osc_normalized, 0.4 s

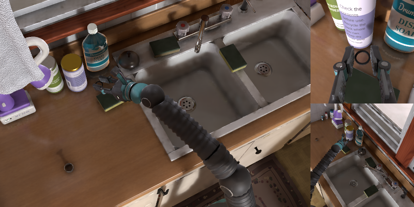R 734 316 258, 75 49 -44, 55 -84 0, 27. Camera 95 497 1407, 37 -25 -89, -46 -88 5

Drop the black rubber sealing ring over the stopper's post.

[0.281, -0.523, 0.025, 0.009, -0.012, -0.176, 0.61]
